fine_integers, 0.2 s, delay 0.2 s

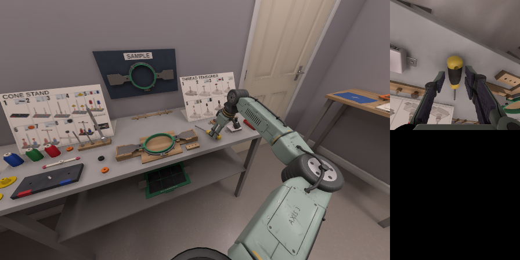R 850 -47 34, 21 28 -94, -79 61 0, 44. Base. Camera 243 10 481, 80 9 -59, 11 -99 0
84975,-4650,3403,-12389,25314,2268,4359,0,0,0

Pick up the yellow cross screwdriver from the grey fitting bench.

85418,-4191,1570,-12338,25365,2107,4359,16,8,0
